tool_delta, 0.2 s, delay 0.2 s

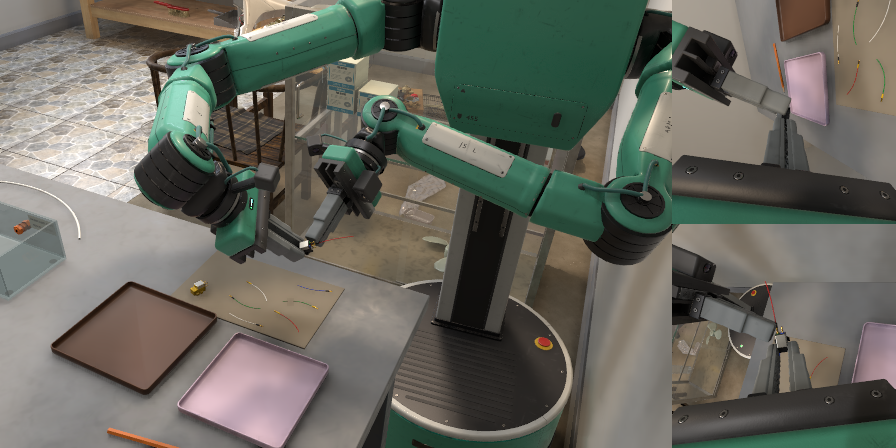R -36 502 683, 66 70 26, 3 33 -94, 10. L -4 491 699, -46 48 -75, 46 85 26, 1. Camera 643, 3 56 83, 100 -5 0

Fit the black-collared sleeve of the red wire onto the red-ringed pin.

R499500500499500501490 L500500500501500500515
